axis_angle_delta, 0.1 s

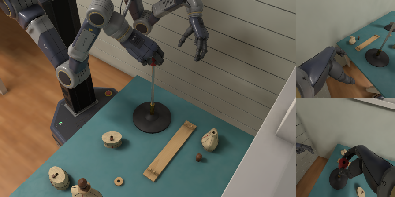R 512 20 342, -8 43 -90, 98 17 -1, 29, tips 15 23 124, 24 67 126, 6 66 125, -10 43 56, -22 42 51. L 470 265 201, -3 -42 -91, -100 9 0, 92, tips 15 7 124, 23 -100 125, 7 -100 125, -10 -40 66, -21 -39 60. Base. Camera 1035 -482 989, -47 44 -77, 67 74 1

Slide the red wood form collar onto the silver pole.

right position: 0.0 0.0 -1.1; gripper: 1.4; thumb: 0.3 1.7 -0.4; index: -0.2 -1.2 -0.4; middle: 0.0 -0.7 -0.2; ring: 0.0 0.0 0.0; little: 0.0 0.0 0.0
left position: 0.0 0.0 0.0; gripper: 9.2; thumb: 0.1 0.1 0.0; index: 0.0 0.0 0.0; middle: 0.0 -0.1 0.0; ring: 0.0 0.0 0.0; little: 0.0 0.0 0.0
base: 0.0 0.0 0.0
